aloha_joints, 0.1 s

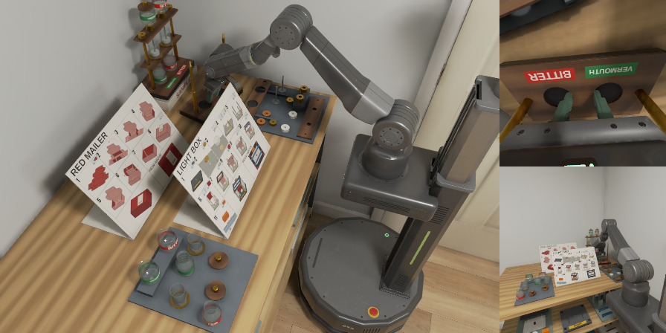R joints 8 64 57 -2 41 6, 760 -168 39, 29 -6 -96, 22 98 0, 38. Torso joints 534. Base. Camera 163 1042 1165, 22 -61 -76, -94 -34 0
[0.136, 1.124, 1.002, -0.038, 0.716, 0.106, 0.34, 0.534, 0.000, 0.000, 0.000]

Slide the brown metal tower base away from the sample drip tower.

[0.135, 1.108, 1.035, -0.034, 0.729, 0.109, 0.00, 0.535, 0.000, 0.000, 0.000]
